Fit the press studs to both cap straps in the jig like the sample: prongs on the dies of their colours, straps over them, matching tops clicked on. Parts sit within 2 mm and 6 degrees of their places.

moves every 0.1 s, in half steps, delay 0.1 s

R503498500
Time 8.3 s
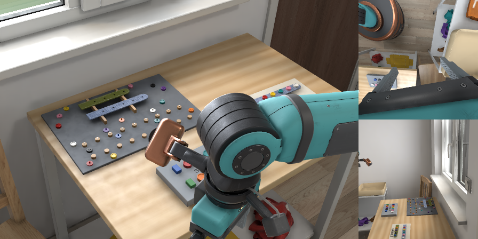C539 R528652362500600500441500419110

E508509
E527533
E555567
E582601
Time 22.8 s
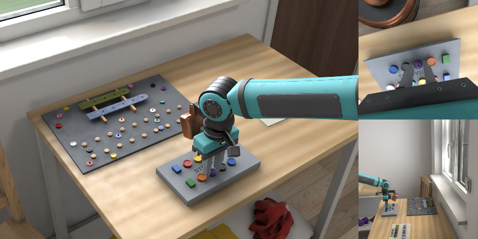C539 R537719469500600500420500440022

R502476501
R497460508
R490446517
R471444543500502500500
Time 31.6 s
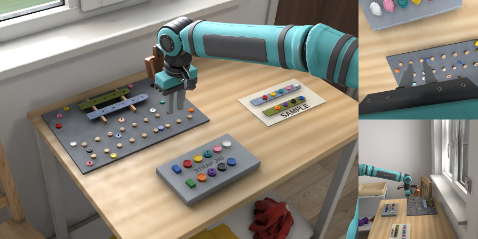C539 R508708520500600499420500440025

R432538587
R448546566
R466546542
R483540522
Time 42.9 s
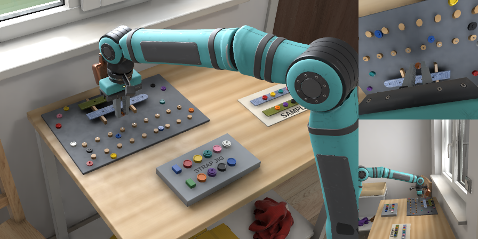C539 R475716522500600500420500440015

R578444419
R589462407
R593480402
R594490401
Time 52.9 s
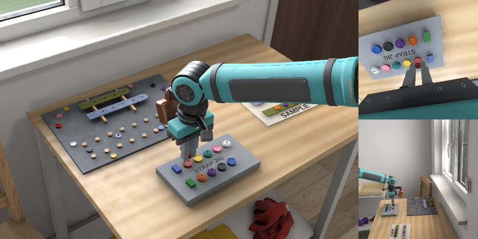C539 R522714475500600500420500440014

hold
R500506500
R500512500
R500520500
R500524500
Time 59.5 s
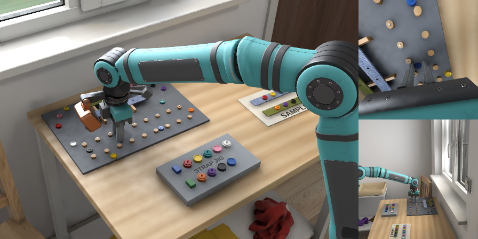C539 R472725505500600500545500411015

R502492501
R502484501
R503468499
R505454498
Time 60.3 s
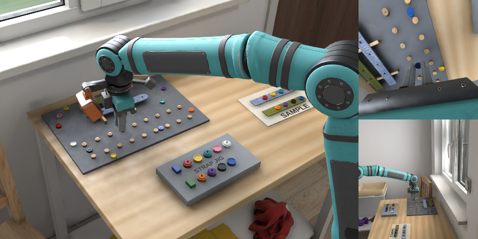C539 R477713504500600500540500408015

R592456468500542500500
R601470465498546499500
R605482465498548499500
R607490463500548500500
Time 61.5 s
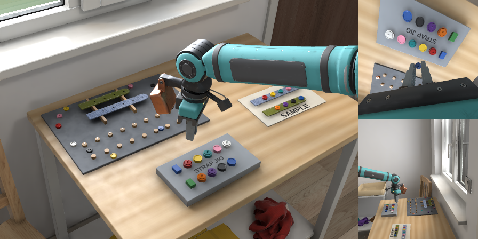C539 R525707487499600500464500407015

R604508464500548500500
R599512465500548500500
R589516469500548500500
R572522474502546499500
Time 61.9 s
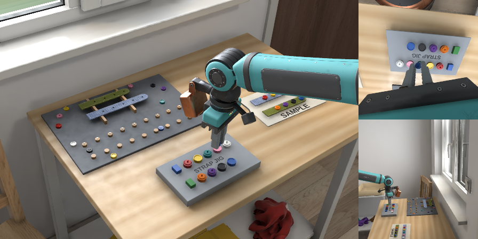C539 R544709481499600500437499423015

R552524481502542499500
R531524490501536499500
R515518495500526500500
hold
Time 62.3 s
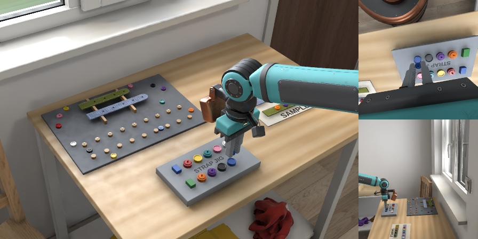C539 R551713479500600500421500438015

hold
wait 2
R501504498
R501512498
R501520498
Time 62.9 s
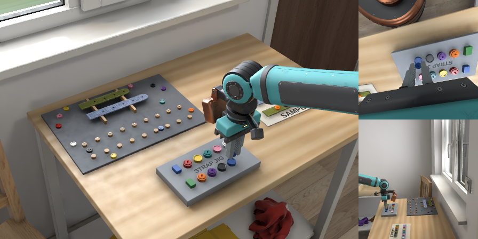C539 R551714479500600500420500440015

R500524500
R500520500
R500516500
R503510500
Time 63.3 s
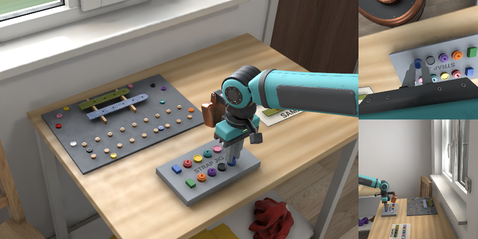C539 R551718479500600500420500440015

hold
hold
R501498498
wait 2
R501498498500500500510
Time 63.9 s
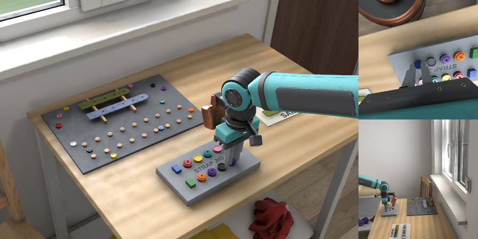C539 R551719479500600500420500440015

R501498498500500500507
hold
hold
R501492498
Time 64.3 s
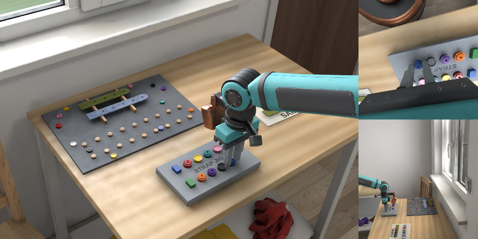C539 R551719479500600500420500440022

R501482498
R499466504
R493450512
R479442534500504500500
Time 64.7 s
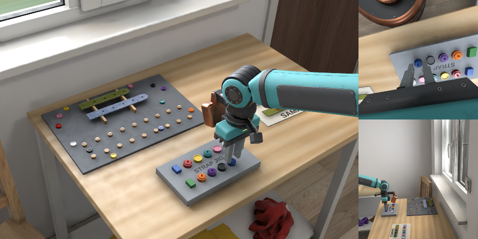C539 R551716479500600500420500440022

R461446563500510500500
R445460588500520500500
R435474604500530500500
R432484611500538500503
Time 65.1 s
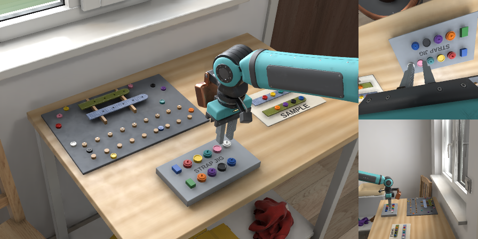C539 R542708492500600500415500448022

R430492614500540500500
R429496616500542500500
R428498614500542500500
R428498614502542501500
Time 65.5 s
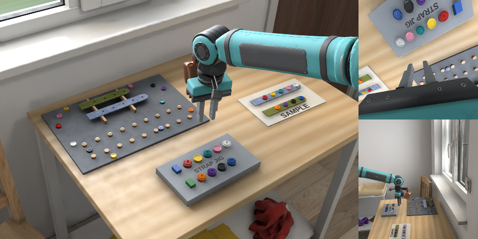C539 R530707511500600499405500470025

R430498614502542501500
R428498614502542500500
R428498615502542500500
R429500614500542500500
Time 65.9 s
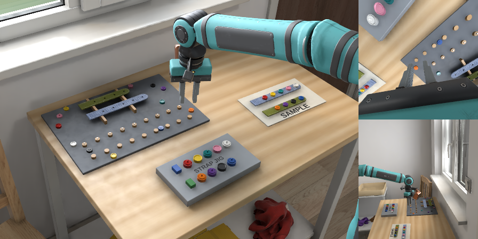C539 R520707528500600500400500491025

R429500614500542500500
R430502614500542500500
R429506615502542500500
R431516611502542500500
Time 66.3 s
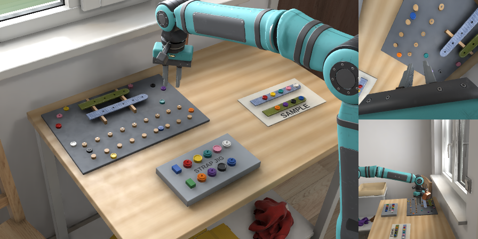C539 R506707550500600499402500518025

R434526604502542502500
R444538588500542502500
R458546566501542502500
R473546542500538500500
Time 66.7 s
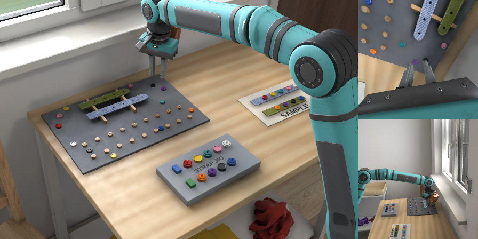C539 R496713566500600500409500542025

R486538522502532499500
R495526507502522499500
hold
hold
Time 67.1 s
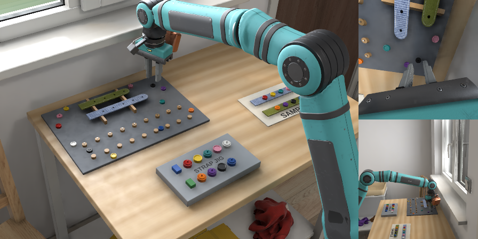C539 R495719569500600500416500555025

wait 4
R498498497
hold
hold
R501496497
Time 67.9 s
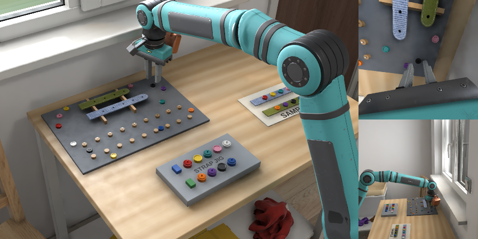C539 R494719569500600500417500555025

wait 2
R501506497
R501514497
R501524497
R502524499
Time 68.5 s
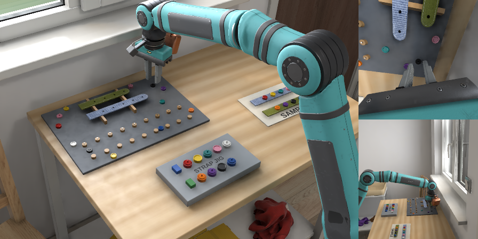C539 R494721568500600500417500555025

R502522499
R502516499
R501508497
hold
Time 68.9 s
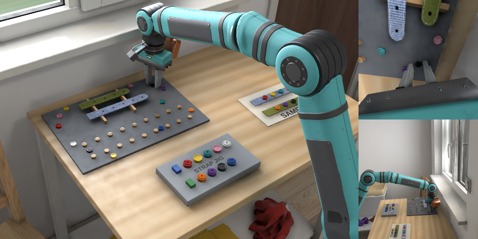C539 R494725569500600500417500555025

hold
hold
R501498497500500500475
hold
hold
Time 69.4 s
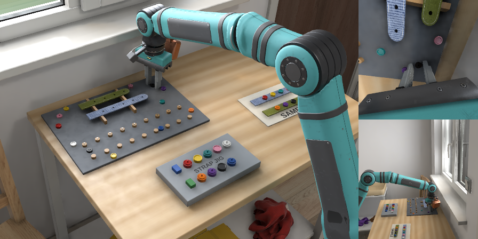C539 R494725569500600500417500555021

hold
R499492498
R499482498
R502462496
R504442492
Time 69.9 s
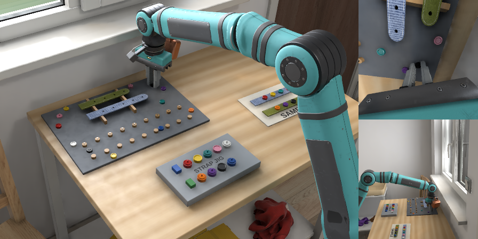C539 R494725569500600500417500555014

R514428474501496502500
R526422449500490500500
R540428419500480500500
R552442396500470500500
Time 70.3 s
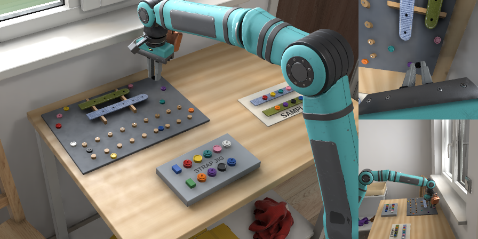C539 R497713564500600500415500552014

R559464384500462500500
R564480378500460500500
R565490378500458500500
R565494376500458500500
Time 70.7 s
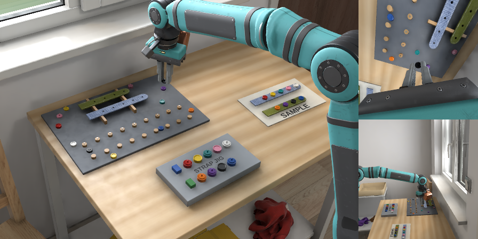C539 R506707545500600501406500534014

R564496374500458500500
R565496374500458500500
R566498375500458498500
R567498374498458498500
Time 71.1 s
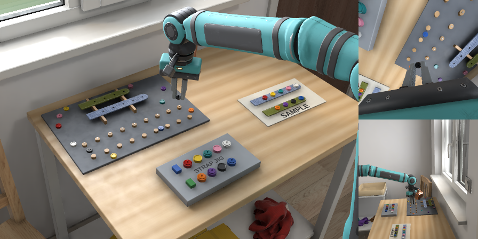C539 R517707525500600501400499510014

R566498375498458500500
R565498376498458500500
R565498375500458500500
R565500377500458500500
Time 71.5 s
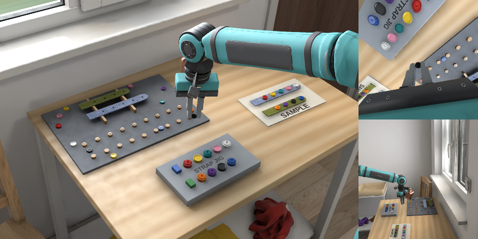C539 R528707504500600500401500485014

R563504379500458500500
R562510383498458500500
R556516396498458499500
R546522413498458499500
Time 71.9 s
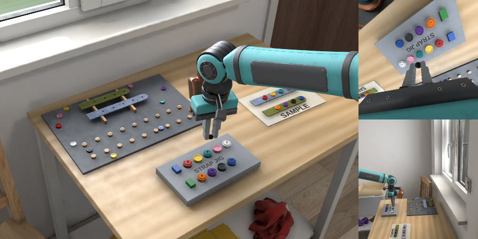C539 R538708484500600501408500462014

R533526438500462500500
R521526461500468500500
R511520481500478500500
R506512492
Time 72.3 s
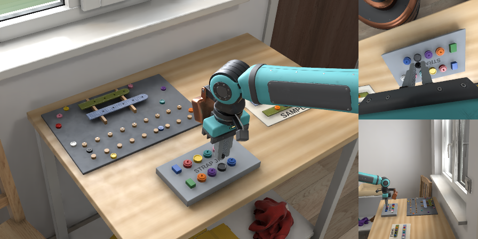C539 R543713474500600501418500443014

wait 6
R502498501
hold
hold
hold
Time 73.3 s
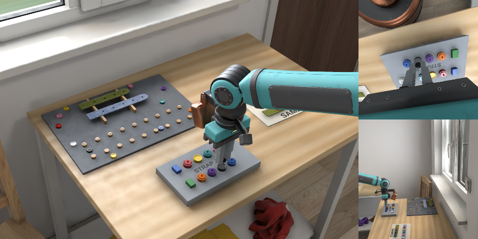C539 R544714474500600500420500440014

R503504500
R502510501
R502520501
R500524500
R501522498
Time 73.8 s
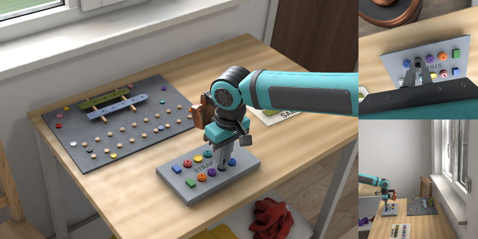C539 R544716474500600500420500440014

R501518498
hold
hold
hold
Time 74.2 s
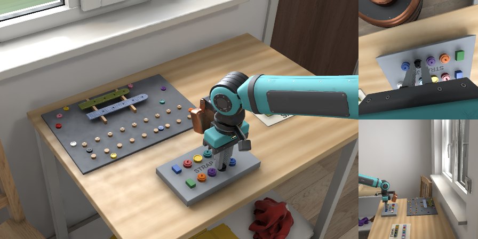C539 R544719474500600500420500440014

hold
R501498498500500500510
R500498500500500500507
hold
hold
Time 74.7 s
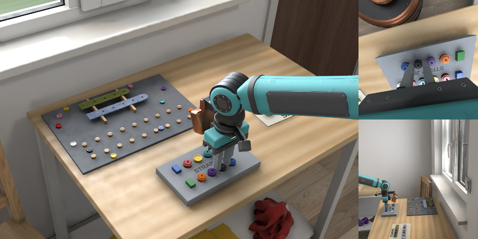C539 R544719474500600500420500440021

R503492500
R503482500
R497466500
R486450505
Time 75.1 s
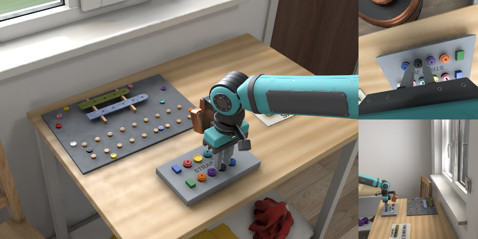C539 R544718474500600500420500440021

R464444515500504500500
R434448528500510500500
R406460540500520500500
R389474549500530500500
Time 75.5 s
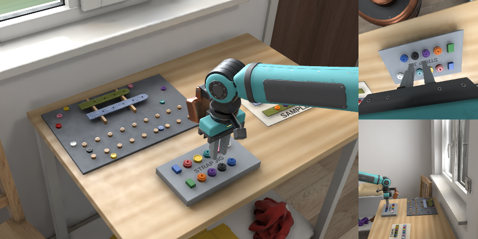C539 R537709477500600500418500443021

R381486552499538502503
R378492554499542502500
R376496554499542502500
R377498554500542500500
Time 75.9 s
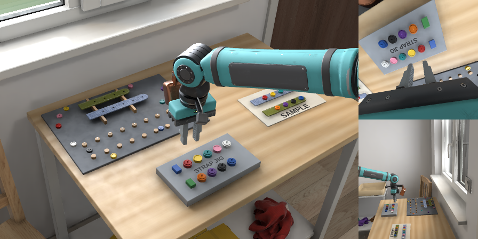C539 R519707485500600500409500459024

R377498553502542501500
R376498553502542501500
R377498554501544502500
R378498555500544502500
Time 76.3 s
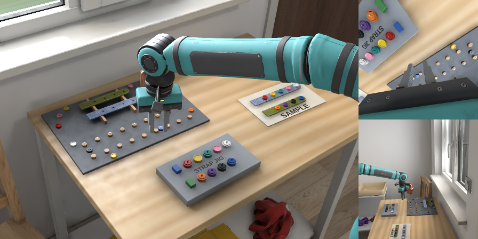C539 R496707495500600500401500485024

R379498554500542500500
R377498554500542500500
R376498553500542500500
R377498552500542502500
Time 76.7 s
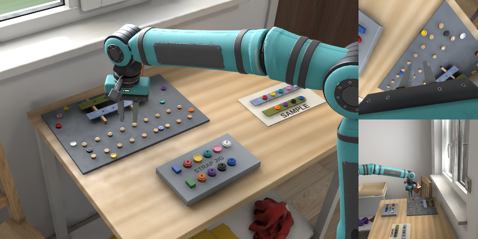C539 R478707503501600500400501507024

R378500554500542502500
R378500554500542502500
R378504554500542502500
R377508555500542500500
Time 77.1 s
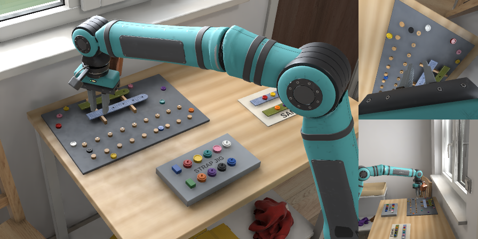C539 R454707513500600500406500534024

R381516551500542500500
R388526548500544500500
R406538540501540502500
R429546530501532502500
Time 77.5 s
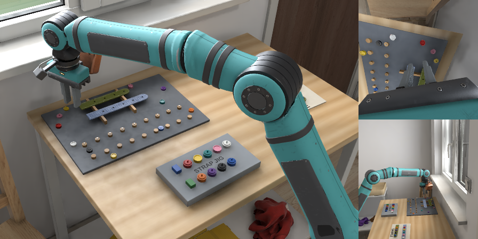C539 R435710522501600500417501556024

R455546520501522502500
R476538511
R491526505
hold
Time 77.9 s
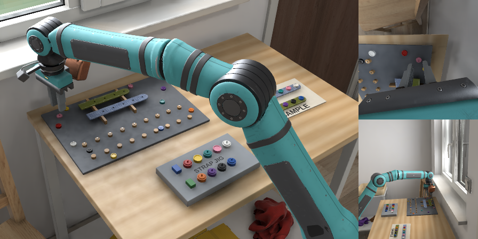C539 R427717525500600500425500566024

hold
hold
hold
R503506500
R504514499
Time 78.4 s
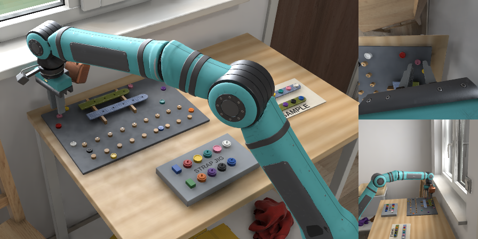C539 R426720525500600500425500566024

R504522499
R504524499
R503522500
R503518500
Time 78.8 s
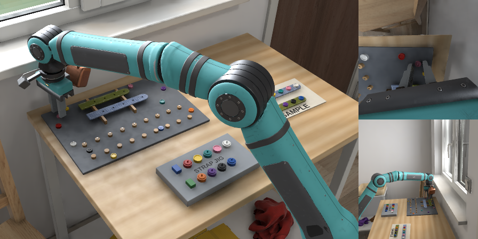C539 R427723525500600500425500566024

hold
hold
hold
hold
R502498499500500500475
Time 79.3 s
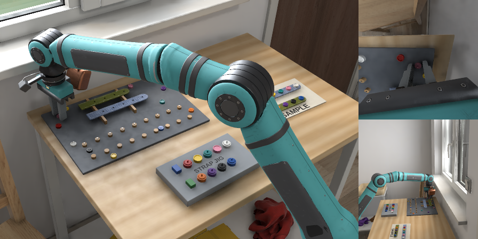C539 R427725525500600500425500566024

hold
hold
hold
R503492500
R503480500
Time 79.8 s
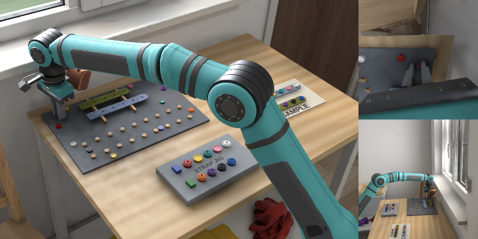C539 R427725525500600500425500566015

R504462499
R509442498
R527428492500496500500
R556422482500490500500
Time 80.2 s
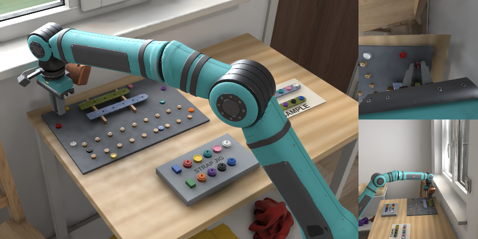C539 R428718525500600500425500566015

R588428473500480500500
R613442467500470500500
R627464463500462500500
R632480461500460500500
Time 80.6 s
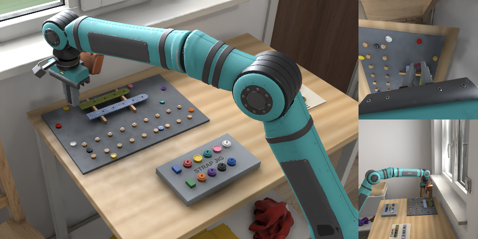C539 R444708520500600500416500554015

R636490460500458500500
R637494458500458500500
R637496458499458498500
R636498458499458498500
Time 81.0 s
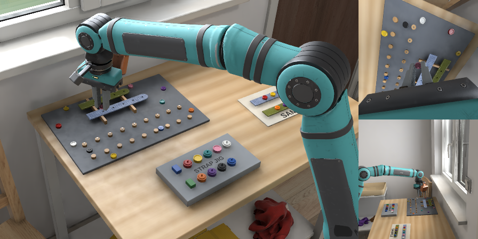C539 R466707513499600500405499532015

R636498460499458498500
R636498459500456500500
R637496460500456500500
R636496459500458500500
